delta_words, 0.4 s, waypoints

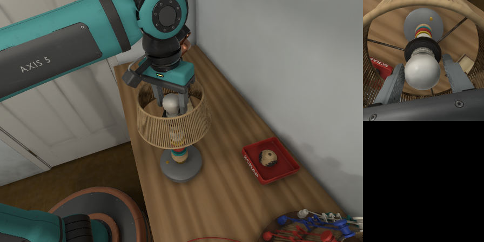R -49 337 342, 0 100 0, -87 0 49, 56. Camera 1441, -6 76 65, 100 7 0

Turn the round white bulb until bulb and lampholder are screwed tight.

R near 1 ccw 59
